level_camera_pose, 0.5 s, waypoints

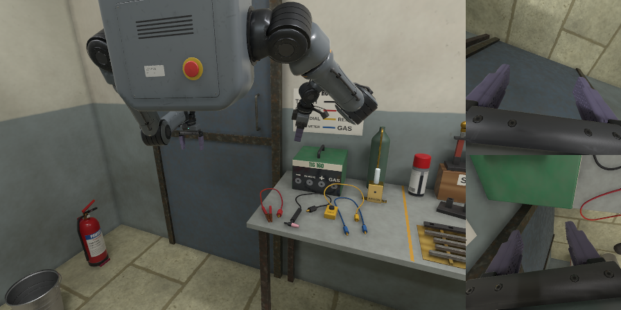R 277 355 1200, -10 93 35, -30 31 -90, 63. L -240 435 1352, 0 100 0, -96 0 29, 94. Base. Camera 1379, -2 34 94, 100 6 0
R569589550490593535470531410063 L440609588500600500404500529094 B500500500

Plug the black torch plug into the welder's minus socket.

R572602525467594504522512403041
